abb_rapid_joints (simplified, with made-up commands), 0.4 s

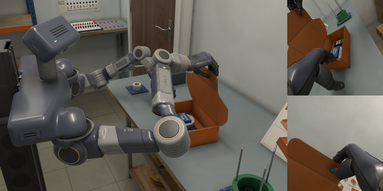R joints 24 104 -65 91 36 -77 64, 622 -46 288, 65 6 -76, 76 2 65, 3, tips 15 33 124, 21 52 125, 4 50 125, -13 50 122, -28 55 110. L joints 49 74 -55 92 95 -83 -25, 502 154 88, 8 -14 -99, -44 88 -16, 74, tips 14 -3 124, 21 -91 125, 4 -92 125, -13 -92 122, -28 -93 108. Torso joints 371. Base. Camera 74 -936 727, 26 84 -47, 95 -30 0
T_ROB_R: MoveAbsJ [24.4,104.1,-65.3,91.1,36.0,-76.9,64.0], v10, fine, tool0;
T_ROB_R: g_MoveTo 2.7;
T_ROB_R: Set_thumb [15.2,33.4,124.2];
T_ROB_R: Set_index [21.0,51.8,124.8];
T_ROB_R: Set_middle [4.0,50.5,125.1];
T_ROB_R: Set_ring [-13.0,50.2,122.2];
T_ROB_R: Set_little [-27.9,54.8,109.7];
T_ROB_L: MoveAbsJ [49.5,74.5,-54.8,92.4,94.6,-82.9,-25.5], v10, fine, tool0;
T_ROB_L: g_MoveTo 74.0;
T_ROB_L: Set_thumb [14.5,-2.6,124.3];
T_ROB_L: Set_index [21.1,-91.0,125.4];
T_ROB_L: Set_middle [4.0,-92.1,125.3];
T_ROB_L: Set_ring [-12.9,-91.8,121.7];
T_ROB_L: Set_little [-27.6,-93.3,107.7];
Set_torso [371.2];
Set_base [0.0,0.0,0.0];

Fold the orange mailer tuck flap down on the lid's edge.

T_ROB_R: MoveAbsJ [29.2,94.7,-78.4,108.9,1.3,-76.3,83.9], v200, fine, tool0;
T_ROB_R: g_MoveTo 0.0;
T_ROB_R: Set_thumb [17.4,58.0,115.2];
T_ROB_R: Set_index [20.0,41.7,119.8];
T_ROB_R: Set_middle [5.0,44.4,122.1];
T_ROB_R: Set_ring [-11.3,43.5,119.8];
T_ROB_R: Set_little [-27.0,51.5,108.9];
T_ROB_L: MoveAbsJ [48.7,75.2,-55.3,91.4,94.5,-83.6,-25.2], v20, fine, tool0;
T_ROB_L: g_MoveTo 73.1;
T_ROB_L: Set_thumb [14.5,-2.6,124.4];
T_ROB_L: Set_index [20.3,-91.0,125.5];
T_ROB_L: Set_middle [3.6,-90.3,126.7];
T_ROB_L: Set_ring [-12.8,-91.4,121.7];
T_ROB_L: Set_little [-27.8,-92.8,107.9];
Set_torso [366.7];
Set_base [0.0,0.2,0.0];
